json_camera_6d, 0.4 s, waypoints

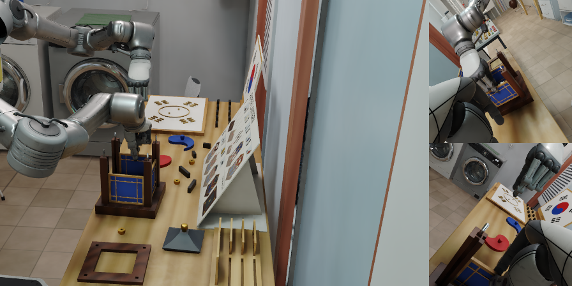R -229 34 1641, -2 87 49, 14 -48 86, 0, tips 17 41 134, 18 57 136, 7 49 68, -11 47 60. L -253 -117 1783, -4 91 41, -9 -42 91, 17, tips 15 -27 134, 16 -75 136, 7 -46 80, -11 -44 71. Base. Camera 842, 4 -91 -41
{"right": {"position": [-0.229, 0.034, 1.641], "rotation": [-0.990, -0.089, 0.110, 0.139, -0.484, 0.864], "gripper": 0.000, "thumb": [0.017, 0.041, 0.134], "index": [0.018, 0.057, 0.136], "middle": [0.007, 0.049, 0.068], "ring": [-0.011, 0.047, 0.060]}, "left": {"position": [-0.253, -0.117, 1.783], "rotation": [-0.995, 0.001, -0.097, -0.088, -0.416, 0.905], "gripper": 0.017, "thumb": [0.015, -0.027, 0.134], "index": [0.016, -0.075, 0.136], "middle": [0.007, -0.046, 0.080], "ring": [-0.011, -0.044, 0.071]}, "base": [0.000, 0.000, 0.000]}

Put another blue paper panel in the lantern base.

{"right": {"position": [-0.230, 0.042, 1.645], "rotation": [-0.990, -0.086, 0.111, 0.139, -0.485, 0.864], "gripper": 0.000, "thumb": [0.017, 0.049, 0.132], "index": [0.019, 0.048, 0.132], "middle": [0.007, 0.048, 0.068], "ring": [-0.011, 0.046, 0.061]}, "left": {"position": [-0.253, -0.117, 1.783], "rotation": [-0.995, 0.000, -0.097, -0.088, -0.416, 0.905], "gripper": 0.017, "thumb": [0.015, -0.027, 0.134], "index": [0.016, -0.075, 0.135], "middle": [0.007, -0.047, 0.080], "ring": [-0.011, -0.043, 0.070]}, "base": [0.000, 0.000, 0.000]}
